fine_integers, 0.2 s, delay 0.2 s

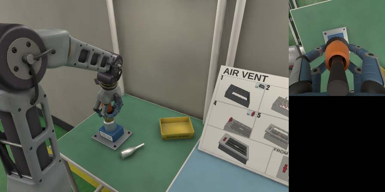R 705 164 149, 4 21 -98, 98 -18 0, 51, tips 19 -32 146, 18 35 147, -18 6 140, -18 -6 140. Camera 241 -374 684, 66 50 -55, 57 -82 -6
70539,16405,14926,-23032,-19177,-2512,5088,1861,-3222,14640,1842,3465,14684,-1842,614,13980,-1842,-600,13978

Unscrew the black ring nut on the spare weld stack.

72137,16903,15039,-11816,-27022,-1183,3640,1860,-652,13862,1842,-212,13467,-1842,-51,13693,-1842,58,13694
